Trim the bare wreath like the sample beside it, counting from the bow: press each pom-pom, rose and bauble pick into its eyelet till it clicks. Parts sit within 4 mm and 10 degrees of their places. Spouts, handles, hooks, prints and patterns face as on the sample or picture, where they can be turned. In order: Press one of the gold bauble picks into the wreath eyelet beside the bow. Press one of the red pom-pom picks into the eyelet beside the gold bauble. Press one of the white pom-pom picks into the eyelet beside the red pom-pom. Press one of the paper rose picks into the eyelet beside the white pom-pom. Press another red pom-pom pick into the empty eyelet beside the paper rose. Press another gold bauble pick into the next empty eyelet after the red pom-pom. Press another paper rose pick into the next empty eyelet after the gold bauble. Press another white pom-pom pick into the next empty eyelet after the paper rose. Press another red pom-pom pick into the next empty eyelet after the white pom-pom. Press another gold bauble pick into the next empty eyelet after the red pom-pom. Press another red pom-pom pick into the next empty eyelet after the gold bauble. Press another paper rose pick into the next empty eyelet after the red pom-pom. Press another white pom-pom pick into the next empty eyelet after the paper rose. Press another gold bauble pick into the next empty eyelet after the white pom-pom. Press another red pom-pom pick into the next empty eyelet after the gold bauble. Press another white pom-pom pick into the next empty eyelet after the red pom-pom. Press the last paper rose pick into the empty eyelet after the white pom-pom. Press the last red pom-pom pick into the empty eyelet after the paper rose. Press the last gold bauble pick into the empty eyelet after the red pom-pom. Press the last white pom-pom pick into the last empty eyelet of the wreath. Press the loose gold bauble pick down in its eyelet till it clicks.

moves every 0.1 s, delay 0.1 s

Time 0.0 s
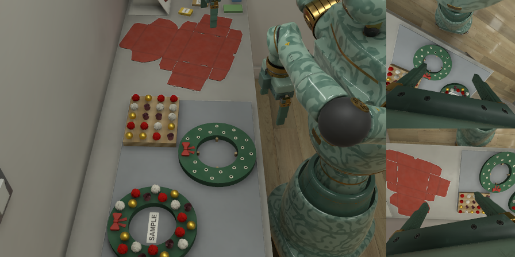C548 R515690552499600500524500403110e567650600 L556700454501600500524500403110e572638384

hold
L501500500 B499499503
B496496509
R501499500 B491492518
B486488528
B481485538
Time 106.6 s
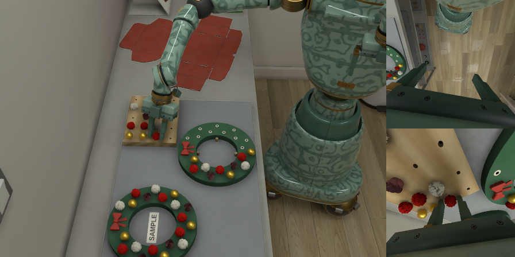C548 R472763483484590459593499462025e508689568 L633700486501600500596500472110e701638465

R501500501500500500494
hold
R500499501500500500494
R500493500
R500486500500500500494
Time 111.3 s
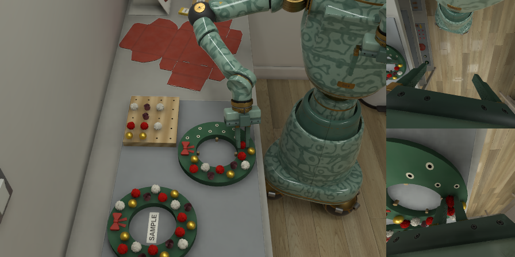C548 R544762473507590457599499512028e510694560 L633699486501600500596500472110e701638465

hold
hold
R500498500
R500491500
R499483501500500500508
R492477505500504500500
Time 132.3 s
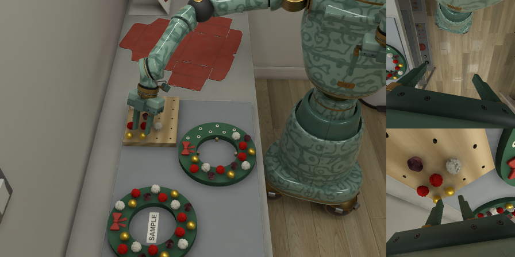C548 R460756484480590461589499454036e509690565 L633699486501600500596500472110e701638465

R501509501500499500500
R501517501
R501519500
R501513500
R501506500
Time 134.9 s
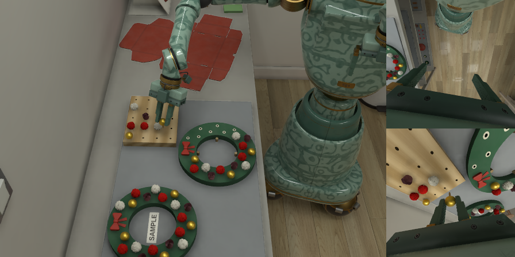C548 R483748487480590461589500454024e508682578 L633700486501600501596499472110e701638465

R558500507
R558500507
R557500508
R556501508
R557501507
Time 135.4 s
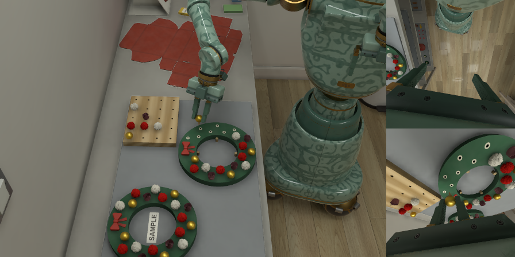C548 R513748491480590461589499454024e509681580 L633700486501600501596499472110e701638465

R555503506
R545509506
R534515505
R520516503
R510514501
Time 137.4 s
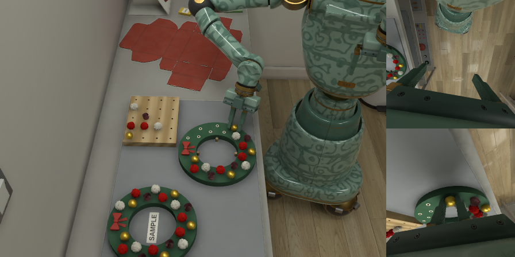C548 R538763493480589459589499454024e509692572 L633699487500600500596500472110e701638465

R500495501
R500492501
hold
hold
R501498501
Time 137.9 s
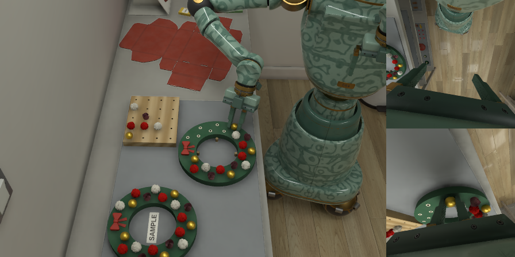C548 R538762493481590461589499454024e509691572 L633699486501600500596500472110e701638465

hold
R501501501
R501505501500500500510
R501504501500500500507
R500500501
R500491500
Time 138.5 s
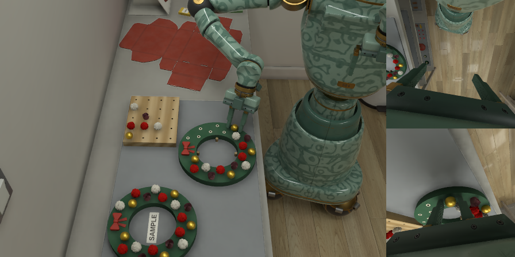C548 R538763494481590461589499454031e509692572 L633700486501600500596500472110e701638465

R498483500500500500506
R492476501500501500500
R483473501500502500500
R468480501500502500500
R455489501500503500500
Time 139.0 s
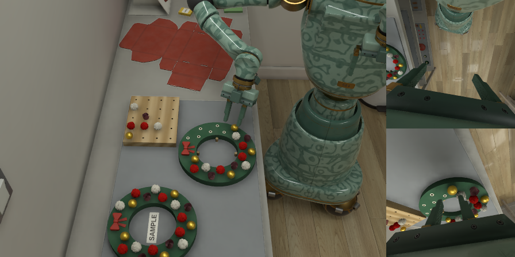C548 R533753494481590462588499453037e508685577 L633700486501600501596500472110e701638465

R450497501500503500500
R450499501500503500500
R449500502
R450500502500502501500
R450499502500503501500
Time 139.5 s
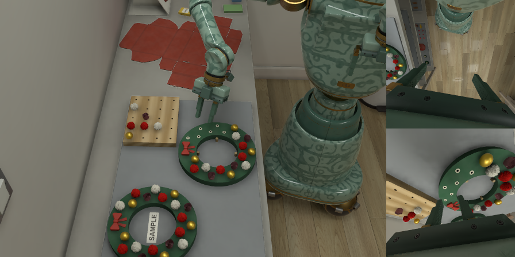C548 R506752494479590463586499449037e509679583 L633700486501600501596500472110e701638465

R450499502500503500500
R449499502499503500500
R449500502499503501500
R450500502500503501500
R452500501
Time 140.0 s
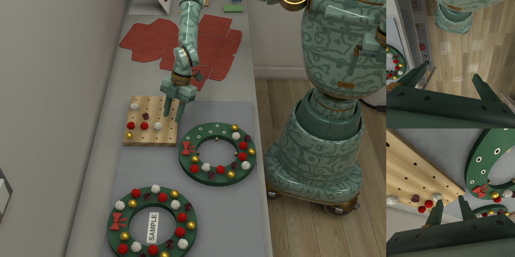C548 R479752495477590463583499444037e509680582 L633700486501600500596500472110e701638465

R457502501500502500500
R465505501500503500500
R477507500
R487508500500502501500
hold
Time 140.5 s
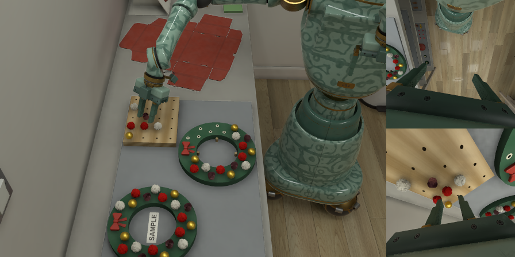C548 R461754495476590464581499441037e508685576 L633700486501600500596500472110e701638465

R499501501
hold
hold
R500510500
R500519500
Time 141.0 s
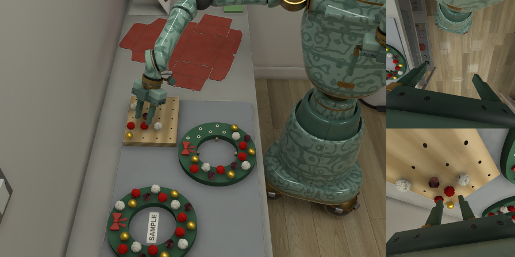C548 R460757495475590465580499440037e508686575 L633700486501600500596500472110e701638465

R501519500
R500513501e500501496
R501506500
hold
hold
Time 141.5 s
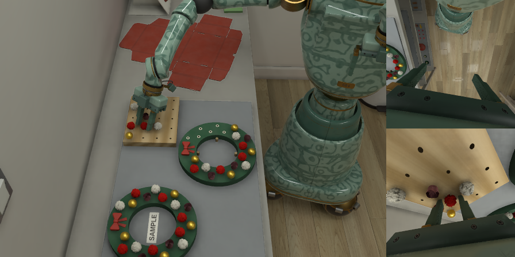C548 R460763495475590465580499440037e508687573 L633700486501600500596500472110e701638465

R500500501500500500494
hold
R500499501500500500494
hold
R500499500500500500494
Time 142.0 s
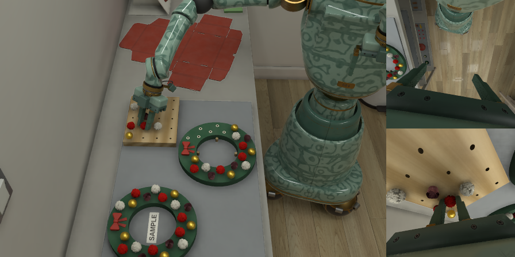C548 R460763495475590465580499440025e508687573 L633700486501600501596500472110e701638465

hold
R501498500500500500494
R501493500
R500486500500500500494
R502477500
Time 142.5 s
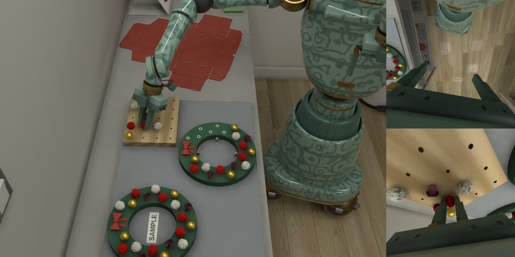C548 R460760495475590465580499440018e508686574 L633700486501600501596500472110e701638465

R506470500500500500494
R521472499
R535479498500500500504
R544488497
R548495497
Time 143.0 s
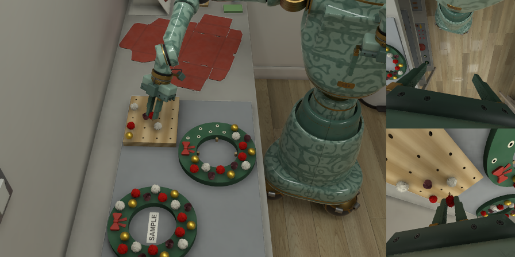C548 R473748494474590465580500440017e508680581 L633700486501600501596499472110e701638465

R550500497
R549500497
R550500497
R549500497
R549500497
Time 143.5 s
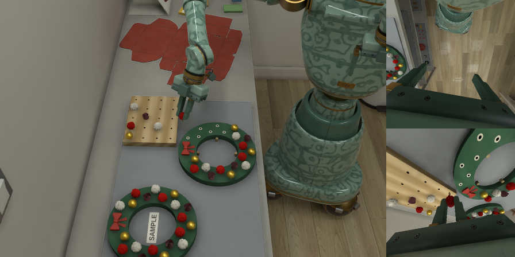C548 R499748493475590465580499440017e509679582 L633700486501600501596499472110e701638465

R548500497
R548501497
R548503497
R541508498
R532514498
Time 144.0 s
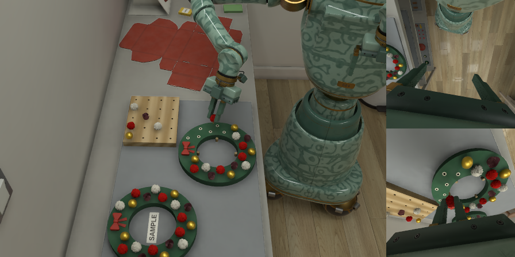C548 R523750491475590465580499440017e508685575 L633700486501600500596500472110e701638465

R520516499
R510514500
R504508501
hold
hold
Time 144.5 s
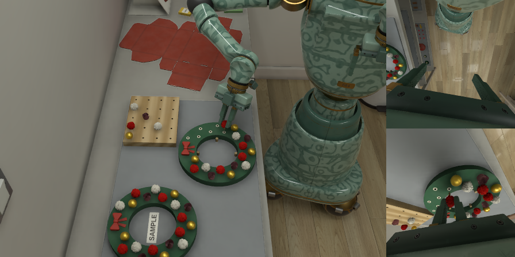C548 R529756491475590465580499440017e508689572 L633700486501600500596500472110e701638465

hold
R500503500
R500507500
R500509500
R500509500
R500511500e500501497
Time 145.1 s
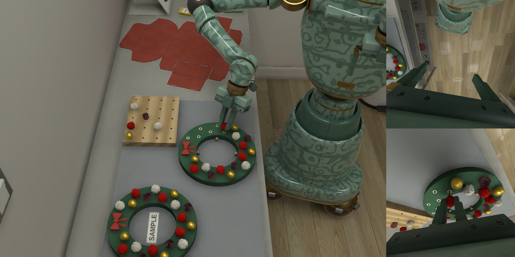C548 R529759491475590465580499440017e509691571 L633700486501600501596500472110e701638465

R501514500
R500515500
R500515501
R500515501
R500516501
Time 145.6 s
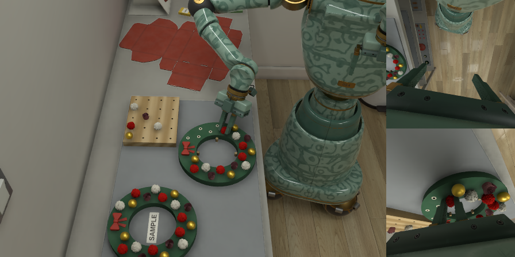C548 R529763491474589463580499440017e509692570 L633699487500600500596500472110e701638465

R500506501
R500496501
R500494501
R500494500
R501496500
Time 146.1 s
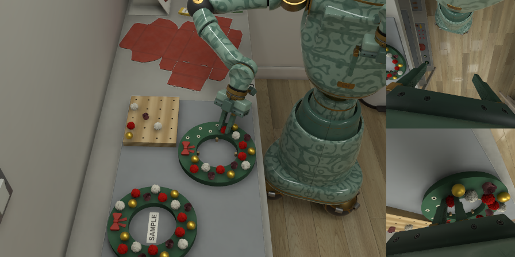C548 R529762491475591466580499441017e509691570 L633700486501600501596500472110e701638465

hold
hold
R501500501
R500503501499500500512
R500503501
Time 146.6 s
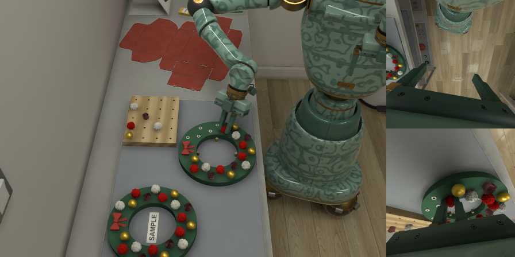C548 R529763491475590465580499440017e509691570 L633699486501600500596500472110e701638465

hold
hold
R501498501
R501491500
R499483500500499500508
R491476501500498500500
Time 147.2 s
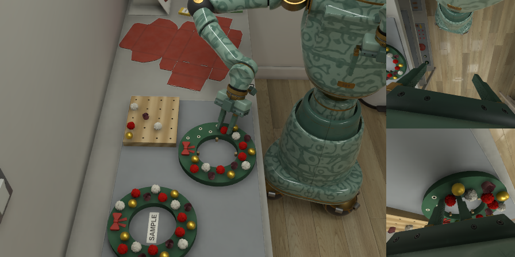C548 R529761491476590465580499441037e509690571 L633700486501600501596500472110e701638465

R481473501500497500500
R467482503500497500500
R455491504500497500500
R450497504500496500500
R448499504500496500500
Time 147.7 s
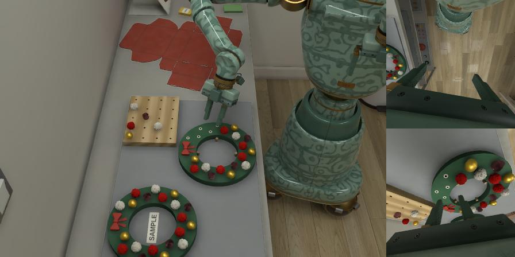C548 R513752492477590464584499445037e508681580 L633700486501600501596500472110e701638465

R449500504500496501500
R448499505500496501500
R448499505500496500500
R451500504499496500500
R456503504499496501500
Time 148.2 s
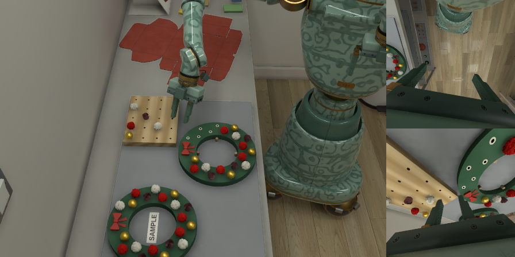C548 R486752494480590462587499451037e509679582 L633700486501600500596500472110e701638465

R465505503500496501500
R477507502
R487508501500498501500
R495506501
hold
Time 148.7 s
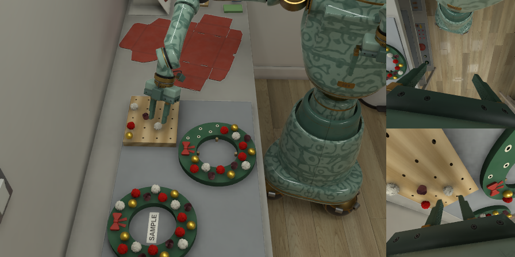C548 R472755495481590460590499456037e508682580 L633700486501600500596500472110e701638465

hold
hold
R500509501
R500518501
R500518501
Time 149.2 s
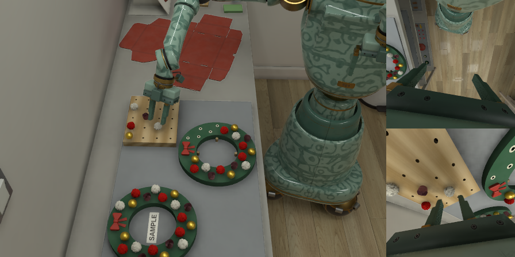C548 R472758495481590460590499456037e508683579 L633700486501600500596500472110e701638465

R500513500
R501506500
hold
hold
R500500501500500500494
